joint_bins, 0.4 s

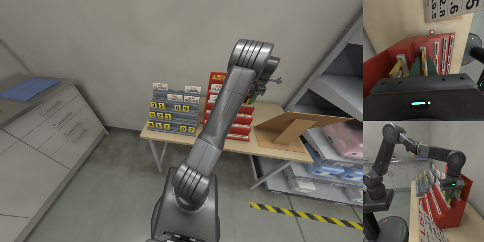R joints 24 49 51 0 80 66, 617 -317 223, 0 0 -100, -100 -1 0, 18. Torso joints 460. Base. Camera -89 13 702, 67 12 -73, 18 -98 0

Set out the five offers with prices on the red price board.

128 127 128 128 129 128 41 128 128 128 128
